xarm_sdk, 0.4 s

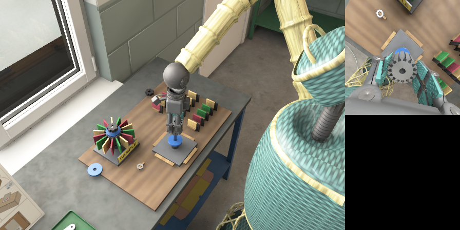R 511 40 173, 1 0 -100, 42 -91 1, 56. Camera 59 681 1046, 40 -56 -73, -81 -59 0
arm.set_servo_cartesian([511.2, 40.0, 173.5, 179.6, -0.6, 25.0])
arm.set_gripper_position(427)

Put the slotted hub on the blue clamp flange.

arm.set_servo_cartesian([510.1, 40.0, 123.6, 179.8, -0.6, 25.1])
arm.set_gripper_position(371)
